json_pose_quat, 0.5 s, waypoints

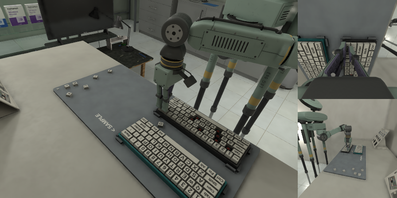R 605 21 58, 0 0 -100, -99 -15 0, 7. Camera 949 334 440, -51 -59 -62, -79 60 8
{"arm": {"position": [0.605, 0.021, 0.058], "rotation": [0.001, -0.758, 0.652, 0.001], "gripper": 0.007}}

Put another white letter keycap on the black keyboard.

{"arm": {"position": [0.618, -0.171, 0.064], "rotation": [-0.001, -0.868, 0.496, 0.000], "gripper": 0.026}}
